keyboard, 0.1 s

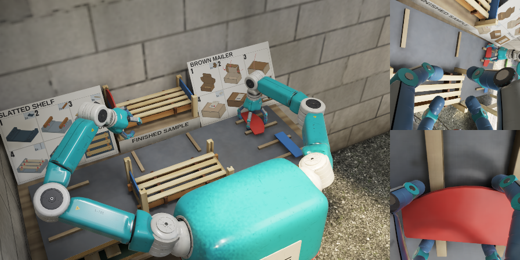R 235 1252 1497, -1 100 0, -31 -1 -95, 98, tips 0 -52 123, 61 0 123, 0 59 123, -46 0 123. L -237 965 1134, 39 71 59, -11 -60 79, 41, tips 0 27 123, 27 0 123, 0 -27 123, -27 0 123. Base. Camera 1293, -1 66 75, 100 2 0

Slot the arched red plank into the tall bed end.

R> x1 index -5 0 0 middle 0 -4 0
